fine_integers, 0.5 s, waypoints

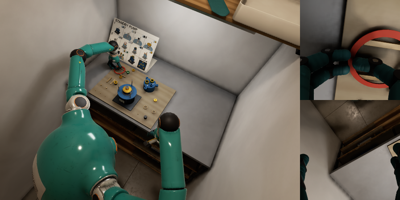R 325 -180 358, 0 0 -100, 0 100 0, 126, tips 0 -75 146, 12 74 147, -12 74 147. L 456 646 17, 1 0 -100, 59 -81 1, 2, tips 0 12 129, 12 -7 131, -12 -7 131. Base. Camera 72 -377 1145, 36 45 -82, 87 -49 11
32507,-18033,35840,0,31415,5,12610,0,-7488,14559,1151,7362,14674,-1151,7362,14674,45643,64620,1672,29801,9715,104,181,0,1180,12944,1151,-711,13074,-1152,-713,13057,0,0,0

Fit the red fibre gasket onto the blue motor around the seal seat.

32511,-18034,35841,1,31415,6,12610,0,-7487,14560,1152,7360,14675,-1151,7360,14675,45645,64615,3358,29803,9714,101,0,0,838,12797,1152,-431,12957,-1151,-434,12944,-5,2,-1
